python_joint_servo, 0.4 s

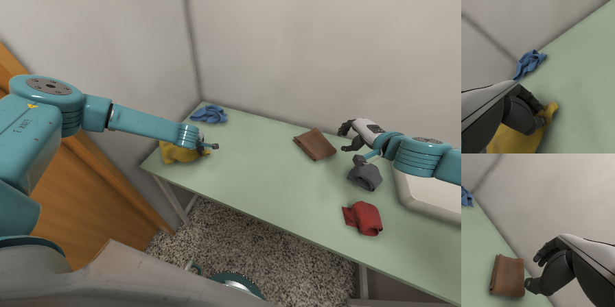R joints 102 50 -118 102 14 -33 91, 626 -214 966, 40 11 -91, 88 23 42, 36, tips 15 21 124, 21 72 125, 4 72 125. L joints 92 45 -122 98 35 -58 106, 543 287 820, 1 0 -100, -92 -39 -1, 5, tips 14 -39 123, 19 -60 124, 4 -59 124. Torso joints 308. Base. Head 18 50. Camera 141 24 1360, 61 20 -77, 31 -95 0
right.servo_j([1.786, 0.870, -2.053, 1.776, 0.248, -0.573, 1.584])
right.gripper.move(0.036)
right.move_thumb(0.015, 0.021, 0.124)
right.move_index(0.021, 0.072, 0.125)
right.move_middle(0.004, 0.072, 0.125)
left.servo_j([1.614, 0.787, -2.125, 1.718, 0.613, -1.013, 1.846])
left.gripper.move(0.005)
left.move_thumb(0.014, -0.039, 0.123)
left.move_index(0.019, -0.060, 0.124)
left.move_middle(0.004, -0.059, 0.124)
torso.move(0.308)
base.move(0.000, 0.000, 0.000)
head.move(0.314, 0.872)

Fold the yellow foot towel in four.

right.servo_j([1.837, 0.903, -2.089, 1.778, 0.353, -0.480, 1.549])
right.gripper.move(0.045)
right.move_thumb(0.015, 0.017, 0.124)
right.move_index(0.021, 0.077, 0.125)
right.move_middle(0.004, 0.077, 0.125)
left.servo_j([1.643, 0.816, -2.115, 1.783, 0.591, -1.049, 1.841])
left.gripper.move(0.000)
left.move_thumb(0.019, -0.065, 0.110)
left.move_index(0.020, -0.040, 0.116)
left.move_middle(0.004, -0.050, 0.120)
